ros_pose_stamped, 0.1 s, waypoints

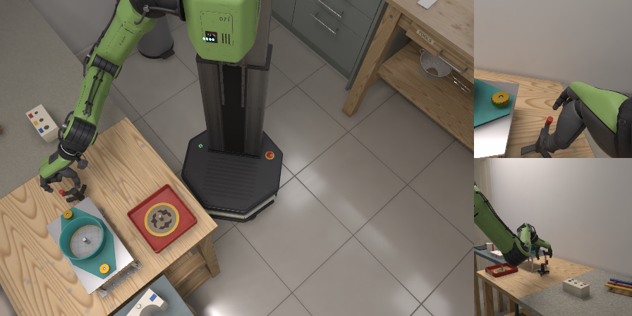R 480 -421 111, 25 2 -97, 36 -93 8, 40, tips 15 8 124, 15 84 126, 7 43 74, -10 40 66. Base. Camera 807 160 1166, -43 -7 -90, -16 99 -1
pose: {position: {x: 0.4802, y: -0.4207, z: 0.1111}, orientation: {x: 0.974, y: 0.186, z: 0.126, w: 0.016}}
gripper: {position: 0.0404}
thumb: {thumb_x: 0.0153, thumb_y: 0.0084, thumb_z: 0.1243}
index: {index_x: 0.0149, index_y: 0.0845, index_z: 0.1258}
middle: {middle_x: 0.0067, middle_y: 0.0432, middle_z: 0.0740}
ring: {ring_x: -0.0099, ring_y: 0.0403, ring_z: 0.0658}
base: {forward: 0.0000, left: 0.0000, turn_left: 0.000}

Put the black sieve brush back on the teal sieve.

pose: {position: {x: 0.4790, y: -0.4193, z: 0.0823}, orientation: {x: 0.967, y: 0.222, z: 0.126, w: 0.011}}
gripper: {position: 0.0410}
thumb: {thumb_x: 0.0153, thumb_y: 0.0078, thumb_z: 0.1243}
index: {index_x: 0.0149, index_y: 0.0846, index_z: 0.1258}
middle: {middle_x: 0.0067, middle_y: 0.0432, middle_z: 0.0741}
ring: {ring_x: -0.0099, ring_y: 0.0406, ring_z: 0.0651}
base: {forward: 0.0000, left: 0.0000, turn_left: 0.001}
